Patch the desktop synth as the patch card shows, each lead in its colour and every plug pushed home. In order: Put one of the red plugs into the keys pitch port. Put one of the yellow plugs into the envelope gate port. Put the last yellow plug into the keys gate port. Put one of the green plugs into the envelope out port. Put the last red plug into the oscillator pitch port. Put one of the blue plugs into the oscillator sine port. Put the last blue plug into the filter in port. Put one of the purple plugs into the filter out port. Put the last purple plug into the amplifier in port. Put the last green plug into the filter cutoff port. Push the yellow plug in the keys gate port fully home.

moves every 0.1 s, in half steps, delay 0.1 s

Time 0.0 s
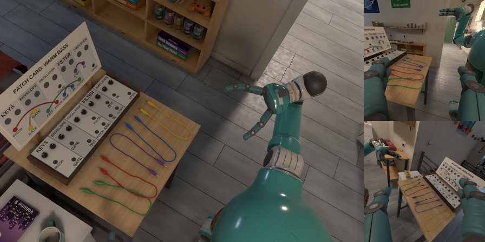C559 R571678363410529468459465584126t500425646i512574647m488574647e644726415 L506716275526507596596501474126t500575645i512426647m488426647e527761176

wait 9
Rt500501500i500499500m500499500
R500494500t500509500i500491500m500491500
R500490500t500512500i500488500m500488500
R500492500t500511499i500489499m500489499
Rt500508499i500490499m500490499
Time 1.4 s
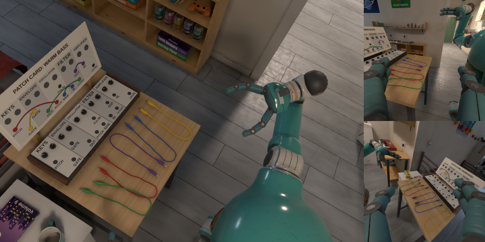C559 R571677363410529468459465584111t500435646i512563647m488563647e644725415 L506716275526507596596501474126t500575645i512426647m488426647e527761176

Rt500506500i500489500m500489500
Rt500506500i500488500m500488500
Rt500506500i500488499m500488499
Rt500507500i500488495m500488495
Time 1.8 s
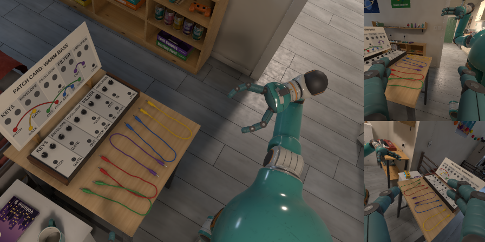C559 R571676363410529468459465584089t500444646i512550647m488550647e644724415 L506716275526507596596501474126t500575645i512426647m488426647e527761176

R500496500t500508500i500487489m500487489 L500496500
R501486499t500509500i500487486m500487486e489488503 L500486500e494508519
R501474499t500509496i500489489m500489489e482478505 L500472500e491506530
R501462499501500501500t500509492i500490494m500490494e483466503 L500460500501500501500e491492533
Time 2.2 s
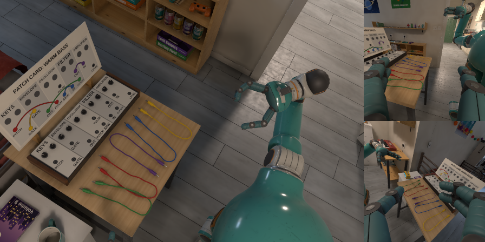C559 R572674363410528468459465584062t500453645i512532634m488532634e643723415 L506713275526506596596502474126t500575645i512426647m488426647e526762177

R501452499t500509488i500491498m500491498e486454503 L500452500e488480527
R503444497t500512488i500489500m500489500e489446503 L501444499e484472523
R501450499t500510492i500495500m500495500e492452500 L501448499e488468519
R501452499t500508496i500495500m500495500e496456499 L500452500501500501500e494468516
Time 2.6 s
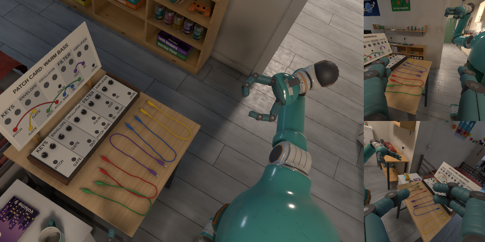C559 R572663363410528468459465584036t500467632i512521631m488521631e640713416 L506702274526506596596502474126t500575645i512426647m488426647e523758183

R503458500501500501500t500506499i500497500m500497500e497462497 L500458500e499468516
R503460500t500505500e496464496 L503460500e501466514
R501460499t500508500e496464496 L503458500e501466514
R501458499e498462496 L500458500499500501500e501464514
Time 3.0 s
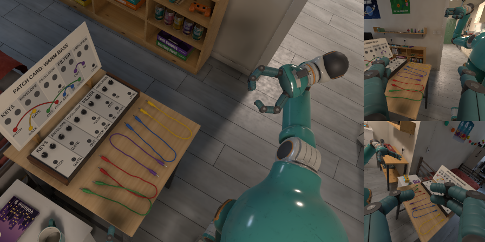C559 R573654362409528468459464584025t500475630i512517631m488517631e639704415 L506693274526505596596503474126t500575645i512426647m488426647e522751187

R501458499t500505500e500464492 L500460500e505462513
R501458499t500501499i500498499m500498499e500464492 L500458500e508460512
R500458500t500503497i500496498m500496498e501464490 L501458499e509462514
R499460501500500500500t500501500i500501500m500501500e501466487 L500460500e509462514
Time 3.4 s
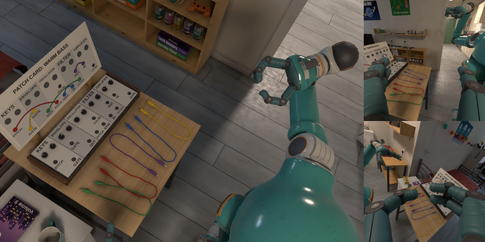C559 R573644362409527468459464584018t500481629i512516630m488516630e639695414 L506683274526506596596504473126t500575645i512426647m488426647e523742190

R496468502i500501501m500501501e501476484 L499468501e516464512
R494482503499500499500i500502501m500502501e502486483 L496482502499498499500e523470510
R492498506498502496500e501498487 L496498502498498496500e517486508
R493506504 L497506503497500497500
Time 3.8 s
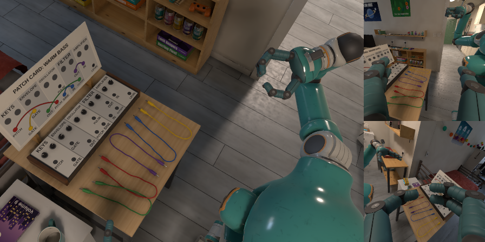C559 R572638363410528467459465584018t500482630i512517631m488517631e639690411 L506677274526506596596503474126t500575645i512426647m488426647e526735193

R496502502499500499500 L499504501499500499500
R501494499 L500494500
hold
hold
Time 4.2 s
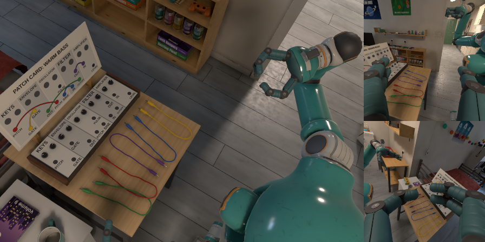C559 R571639363410529467459466584018t500482630i512517631m488517631e639691410 L505679275526506596596501474126t500575645i512426647m488426647e527735193

B503503506
B508510519
B514519535
L493502496 B519526547
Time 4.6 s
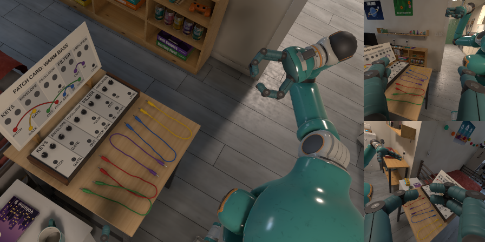C559 R566639361411528464456466583018t500482630i512517631m488517631e633690410 L503678271522507597597502477126t500575645i512426647m488426647e527735191

B522530552
B521528550
B517523542
B511515528
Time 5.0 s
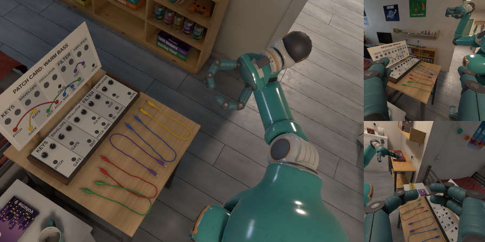C559 R538639348418529451444466575018t500482630i512517631m488517631e600690408 L490679249508506599600501492126t500575645i512426647m488426647e527735174

hold
hold
hold
hold
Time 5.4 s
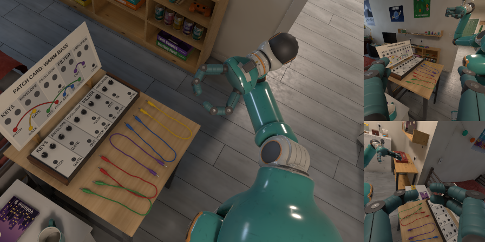C559 R534639345419529449441466573018t500482630i512517631m488517631e589690406 L489678244505506600600501495126t500575645i512426647m488426647e527735169

hold
hold
hold
hold
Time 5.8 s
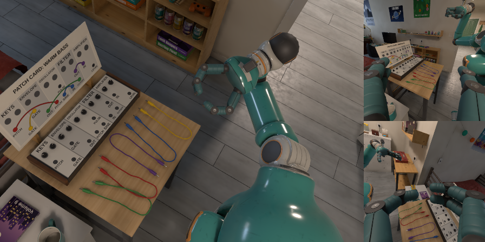C559 R534639345419529449441466573018t500482630i512517631m488517631e590690406 L489678244505506600600501495126t500575645i512426647m488426647e528735169

hold
hold
hold
R501500499499498499500
R501502493497496497500
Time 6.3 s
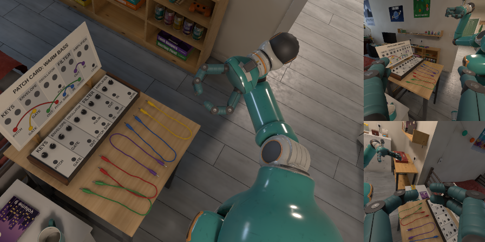C559 R534639345419529449441466573018t500482630i512517631m488517631e590690406 L489678244505506600600501495126t500575645i512426647m488426647e528735169

R501504487493494493500 L500500500
R504504481490490490500
R506504476484486488500
R507506469480482484500e499504499
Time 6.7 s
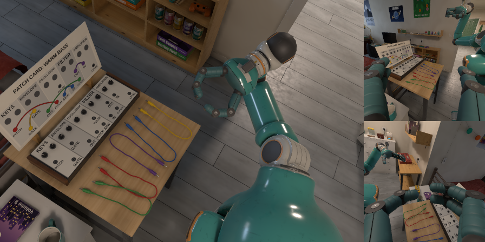C559 R534640342423530444436472572018t500482630i512517631m488517631e589691406 L489678244505506600600501495126t500575645i512426647m488426647e527735169

R510506463477480478500e500504500
R514504461474478475500e496504499
R518500460469476471500e493506496
R520498458466472466500e490508496
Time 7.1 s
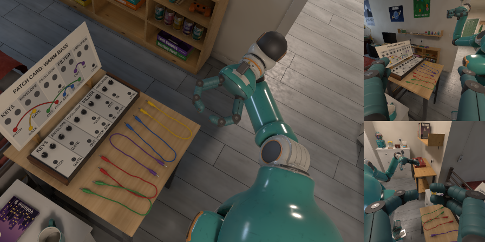C559 R537641334437529428424494565018t500482630i512517631m488517631e588691405 L489678244505506600600502495126t500575645i512426647m488426647e527735169

R524490457463470460500e490508496
R524484459457468455500e490510496
R526476464456468451500e490510496
R523472472454466444500e488512495
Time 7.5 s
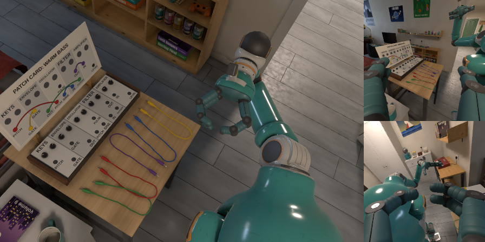C559 R542639325462521410416534543018t500482630i512517631m488517631e586693405 L489678244505506600600502495126t500575645i512426647m488426647e528734169

R521460481451466438500e488512495
R512454490449464431500e488514495
R500448500449464425500e487516493
R488444510448462421500e487514493
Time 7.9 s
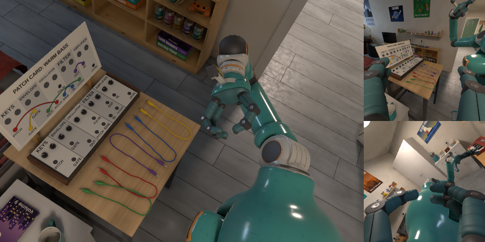C559 R547630320492496400437578502018t500482630i512517631m488517631e584696404 L489678244505507600600501495126t500575645i512426647m488426647e527735169

R470444521446460414500e488516492
R449448532447458407500e487518491
R429456538448458406500e487516491
R407472544447456401500e488520492
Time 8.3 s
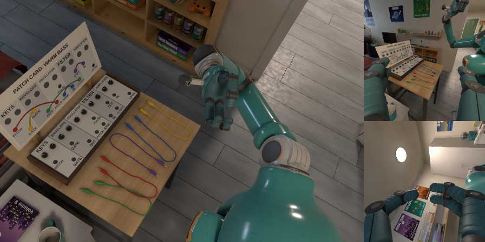C559 R541617325505457410500590457018t500482630i512517631m488517631e581698402 L489678244505506600600502495126t500575645i512426647m488426647e527734169

R387490545447454396500e490520490
R370512543448452394500e488518489
R357540536448452392500e490518490
R348572528448450389500e491520489
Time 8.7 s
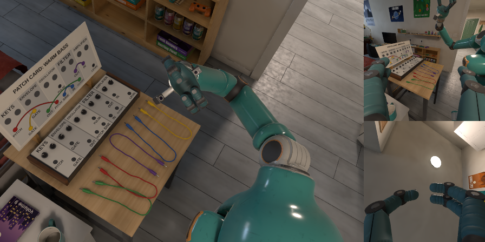C559 R517614335487427433572539443018t500482630i512517631m488517631e578702400 L489678244505506600600502495126t500575645i512426647m488426647e527734169

R349600515446450387500e491520489
R357628501445450389500e491518489
R366660485446452387500e491520489
R383682468449454384500e490518488
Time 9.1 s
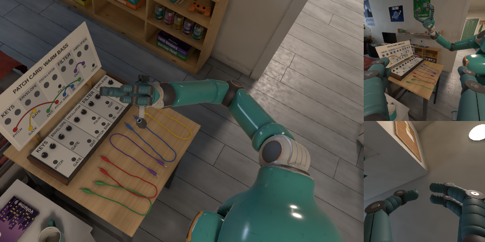C559 R483635340446431451584450479018t500482630i512517631m488517631e576706398 L489678244505507600600501495126t500575645i512426647m488426647e527735169

R396698453463464387500e483514486
R415686451497482407500e470504486
R431654463529494434500e461494489
R445632477546496450500e457488490
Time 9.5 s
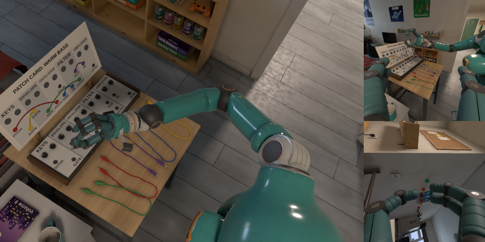C559 R459677331419474448523404513018t500482630i512517631m488517631e571709395 L489678244505506600600502495126t500575645i512426647m488426647e528735169

R457626487551496454500e457486490
R472620495549496456500e459482489
R485614505549494456500e461480489
R495606512548492457500e461480489
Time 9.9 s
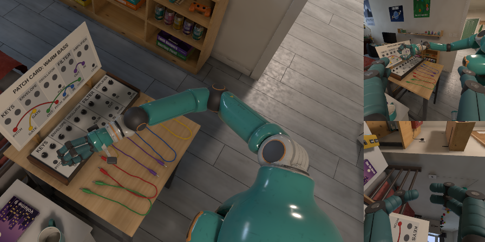C559 R450705327420522444488403479018t500482630i512517631m488517631e562706393 L489678244505506600600502495126t500575645i512426647m488426647e527735169

R505598518545492457500e461478489
R512586525542490460500e464478489
R519574529541490462500e466478487
R525566532538492462500e468478487
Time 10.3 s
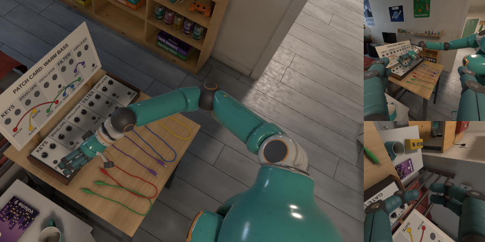C559 R451728331436561453463423448018t500482630i512517631m488517631e555702390 L489678244505506600600501495126t500575645i512426647m488426647e527735169

R527554536536492465500e470478488
R530544539533492465500e471480487
R531536537531492466500e473482488
R532524536529492469500e476480488
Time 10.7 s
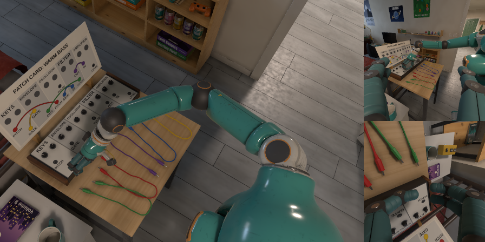C559 R457741339459586469450451429018t500482630i512517631m488517631e548697388 L489678244505506600600501495126t500575645i512426647m488426647e528735169

R531518534526492472500e480482489
R528510534523494475500e481482491
R527510530520496475500e481486491
R525504526518496478500e484488491
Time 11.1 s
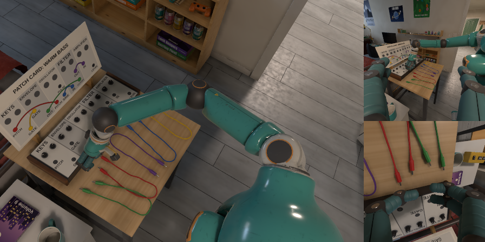C559 R465745347480597485446477419018t500482630i512517631m488517631e544694386 L489678244505506600600502495126t500575645i512426647m488426647e528735169

R521498525515496481500
R518498522512496484500
R515500516509498487500
R512498511508498491500
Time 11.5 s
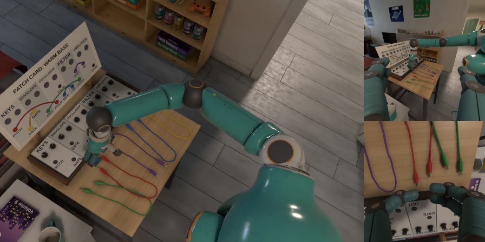C559 R470746352495600496447494415018t500482630i512517631m488517631e541691384 L489678244505506600600502495126t500575645i512426647m488426647e528735169

R507496507505498494500
R504498504
R501500501501500499500
hold
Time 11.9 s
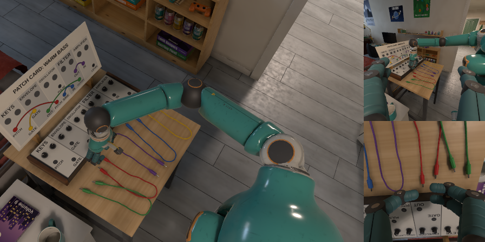C559 R472745354500600500448500415018t500482630i512517631m488517631e540690384 L489678244505506600600501495126t500575645i512426647m488426647e528735169

hold
R500502500
R503514500
R507528498499500501500
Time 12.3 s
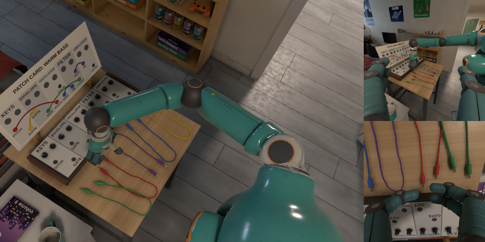C559 R472746354500600500448500415018t500482630i512517631m488517631e540690384 L489678244505506600600502495126t500575645i512426647m488426647e528735169

R511538497496500502500
R511544497494498503500
R511548497493498504500
R510548498493498504500
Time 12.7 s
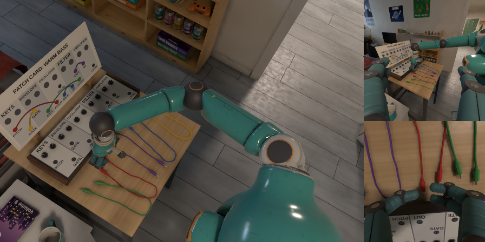C559 R474754353498600497448497414018t500482630i512517631m488517631e543694384 L489678244505506600600501495126t500575645i512426647m488426647e528735169

R506544500494498503500
R503536500
R503526500499500501500
R501518499
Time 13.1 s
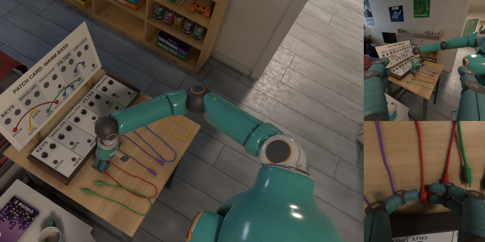C559 R475763353497600494449493414018t500482630i512517631m488517631e546699385 L489678244505506600600502495126t500575645i512426647m488426647e528735169

R501510499
hold
hold
Rt500505500i500496500m500496500
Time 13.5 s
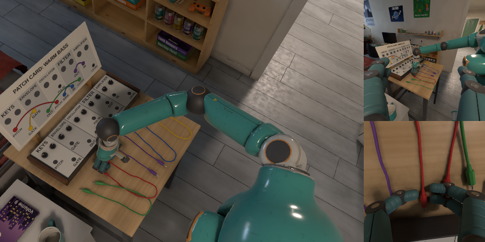C559 R475764353496600493449492414018t500482630i512517630m488517631e546700385 L489678244505506600600502495126t500575645i512426647m488426647e528735169

Rt500506500m500495500
Ri500496501m500495500
Rt500504500i500496501m500495500
Rt500503500i500496501m500495500
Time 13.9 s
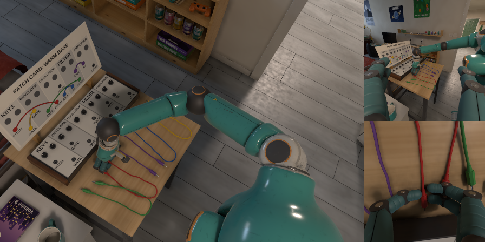C559 R475764353496600493449492414008t500487630i512513630m488512631e546700385 L489678244505506600600501495126t500575645i512426647m488426647e528735169

Rt500503500i500495500m500495500
Rt500499499i500496500m500500499
Ri500496501
Rt500504497i500499499m500497498
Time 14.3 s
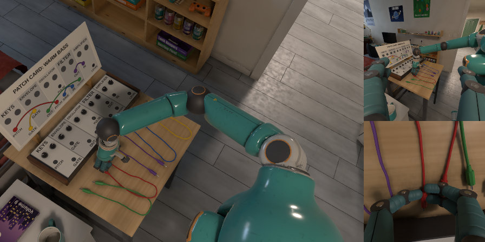C559 R475764353496600493449492414004t500488630i512507630m488510631e546700385 L489678244505506600600501495126t500575645i512426647m488426647e528735169

Rt500511494i500495497m500491496
Rt500517488i500490493m500485492
Rt500518487i500488492m500484491
R500500500t500518487
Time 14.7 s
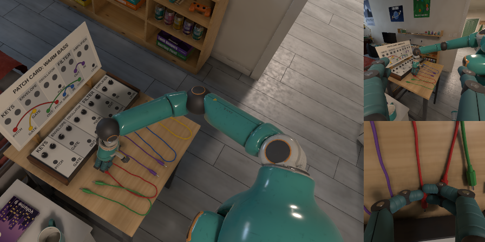C559 R475765353496600494449492414000t500490629i512504629m488510630e546700385 L489678244505506600600501495126t500575645i512426647m488426647e528735169

R500490500m500483490
R500476500
R499462499t500518486i500488492
R500452500501500501500
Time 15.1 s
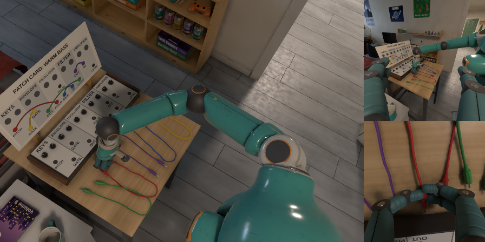C559 R475761353496600494449493414000t500491629i512504629m488510631e546699385 L489678244505506600600502495126t500575645i512426647m488426647e527735169

R500442500500500506500
R500432500500504511500
R499420501496518513500
R499412501489536512500
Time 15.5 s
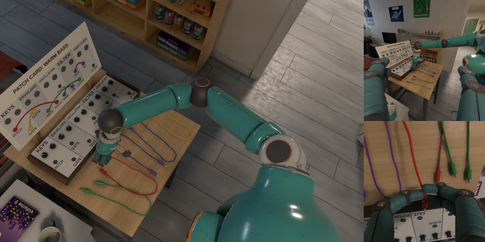C559 R475748353490599494447490416000t500491629i512504629m488510631e547694388 L489678244505506600600502495126t500575645i512426647m488426647e527735169

R499406501483554509500
R499402501479566508500
R499398501475570507500
R499396501472572504500
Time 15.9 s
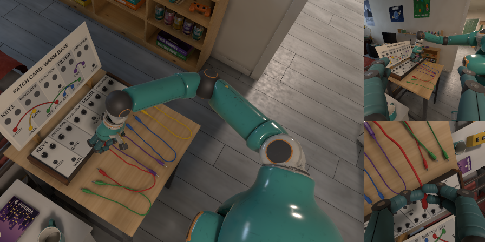C559 R475727353479597488419476446000t500491629i512504629m488510631e551688393 L489678244505506600600502495126t500575645i512426647m488426647e528735169

R499396501469574501500e509464514
R499396501466572501500e509462511
R499396501465570500500e507466510
R499396501462570500500
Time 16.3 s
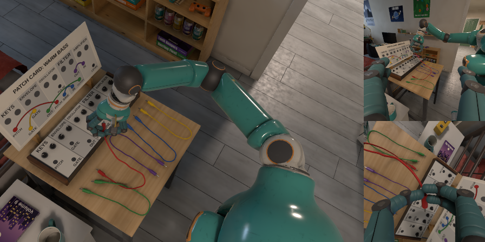C559 R474704353468593480405468501000t500491629i512504629m488510631e553681396 L489678244505506600600502495126t500575645i512426647m488426647e528735169

R499402501460568499500
R499398501460564499500
R499402501462556497500
R499406501466544501500
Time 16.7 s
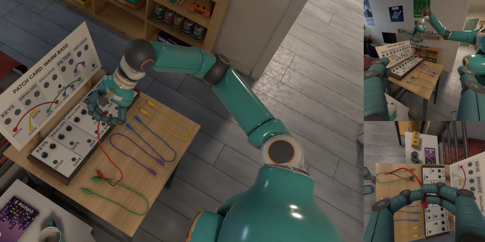C559 R474682353457586472419477554000t500491629i512504629m488510631e554674397 L489678244505506600600502495126t500575645i512426647m488426647e527735169

R500414500475530507500
R500424500483520509500
R500434500492510509500
R501444501497504506500
